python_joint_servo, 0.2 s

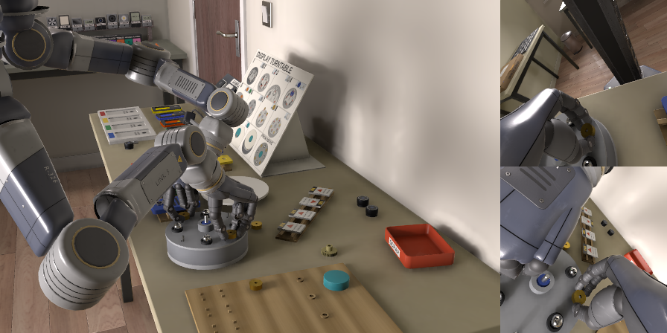R joints 43 50 -91 104 34 -65 29, 466 -46 66, 0 1 -100, 84 54 1, 16, tips 15 31 124, 24 63 126, 6 62 124, -10 43 56, -22 42 51. L joints 27 72 -97 78 111 -84 -99, 383 56 64, 0 -1 -100, 85 53 -1, 16, tips 15 -32 124, 24 -63 125, 6 -61 124, -10 -43 56, -22 -42 51. Torso joints 588. Base. Camera 344 -1062 596, 15 92 -36, 99 -17 -2
right.servo_j([0.754, 0.870, -1.585, 1.822, 0.591, -1.131, 0.499])
right.gripper.move(0.016)
right.move_thumb(0.015, 0.031, 0.124)
right.move_index(0.024, 0.063, 0.126)
right.move_middle(0.006, 0.062, 0.124)
right.move_ring(-0.010, 0.043, 0.056)
right.move_little(-0.022, 0.042, 0.051)
left.servo_j([0.465, 1.265, -1.698, 1.369, 1.945, -1.462, -1.731])
left.gripper.move(0.016)
left.move_thumb(0.015, -0.032, 0.124)
left.move_index(0.024, -0.063, 0.125)
left.move_middle(0.006, -0.061, 0.124)
left.move_ring(-0.010, -0.043, 0.056)
left.move_little(-0.022, -0.042, 0.051)
torso.move(0.588)
base.move(0.000, 0.000, 0.000)

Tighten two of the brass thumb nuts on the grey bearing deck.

right.servo_j([0.723, 0.845, -1.571, 1.834, 0.503, -1.200, 0.613])
right.gripper.move(0.001)
right.move_thumb(0.018, 0.040, 0.122)
right.move_index(0.023, 0.057, 0.123)
right.move_middle(0.005, 0.059, 0.123)
right.move_little(-0.021, 0.041, 0.052)
left.servo_j([0.426, 1.275, -1.699, 1.341, 1.950, -1.504, -1.797])
left.gripper.move(0.001)
left.move_thumb(0.015, -0.047, 0.119)
left.move_index(0.023, -0.054, 0.122)
left.move_middle(0.006, -0.057, 0.122)
left.move_ring(-0.011, -0.044, 0.055)
